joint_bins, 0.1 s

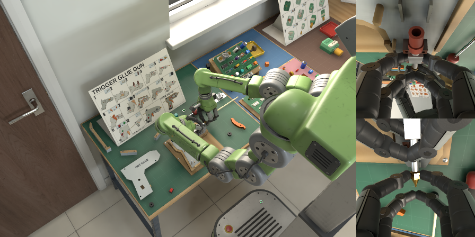R joints -24 27 36 14 40 -108 58, 507 13 788, -24 0 -97, 97 0 -24, 10, tips 18 -13 146, 18 12 146, -18 5 144, -18 -6 144. L joints 8 8 15 64 82 -114 -151, 506 82 796, 1 -70 -71, 100 0 1, 13, tips 18 14 145, 18 -15 145, -18 -5 145, -18 4 145. Torso joints 750. Base. Camera -98 654 2009, 47 -35 -81, -61 -79 0

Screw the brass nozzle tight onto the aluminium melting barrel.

128 128 128 128 128 128 128 0 128 128 128 128 128 128 128 128 128 128 128 128 128 128 128 128 128 128 128 0 128 128 128 128 128 128 128 128 128 128 128 128 128 128 128 128
